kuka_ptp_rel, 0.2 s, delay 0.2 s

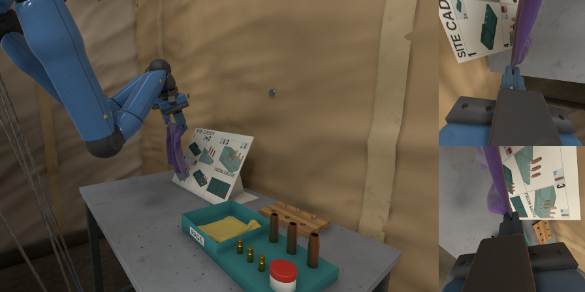R joints -16 15 123 -8 -114 -55, 528 -112 304, 42 0 -91, 84 -39 39, 4. L joints -8 32 97 3 -113 -102, 626 124 305, 26 -9 -96, -89 37 -27, 3. Torso joints 773. Base. Camera -63 -849 399, 72 67 -18, 68 -73 0

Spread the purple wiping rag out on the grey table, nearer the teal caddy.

R: PTP_REL {A1 -1.26, A2 -2.36, A3 -2.35, A4 -0.06, A5 -0.33, A6 1.20}
R: GRIP(4.9)
L: PTP_REL {A1 0.21, A2 -3.55, A3 -0.16, A4 0.32, A5 1.37, A6 -0.12}
L: GRIP(3.9)
